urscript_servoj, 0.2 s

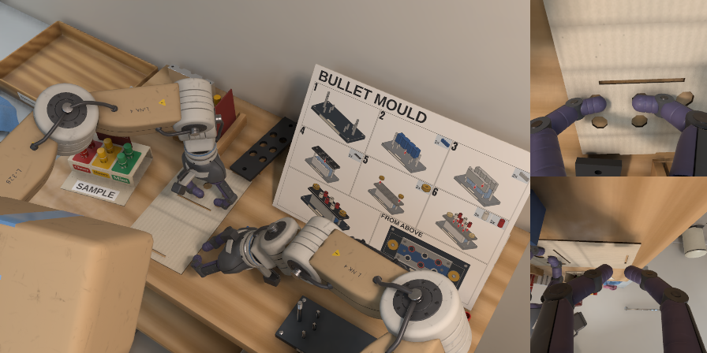R joints 100 8 -113 94 -19 11 0, 373 110 58, -4 74 -67, -100 -6 0, 12, tips 0 -15 146, 0 14 147. L joints 103 8 -121 56 -71 24 54, 505 206 -2, 1 1 -100, -7 100 0, 25, tips 0 22 129, 0 -20 130. Torso joints 469. Base. Camera -45 -341 1009, 51 37 -77, 56 -83 -3
servoj([1.7492, 0.1439, -1.9709, 1.6375, -0.3381, 0.1839, -0.0062]) # right
rq_move(230) # right
set_thumb([0.000, -0.015, 0.146]) # right
set_index([0.000, 0.014, 0.147]) # right
servoj([1.7952, 0.1338, -2.1031, 0.9844, -1.2436, 0.4267, 0.9391]) # left
rq_move(204) # left
set_thumb([0.000, 0.022, 0.129]) # left
set_index([0.000, -0.020, 0.130]) # left
set_torso([0.469])
set_base([0.000, 0.000, 0.0000])

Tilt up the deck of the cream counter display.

servoj([1.7501, 0.1441, -1.9705, 1.6384, -0.3385, 0.1834, -0.0056]) # right
servoj([1.7909, 0.1384, -2.1009, 0.9878, -1.2386, 0.4244, 0.9394]) # left
rq_move(236) # left
set_thumb([0.000, 0.014, 0.126]) # left
set_index([0.000, -0.007, 0.124]) # left
set_base([0.000, 0.000, -0.0003])
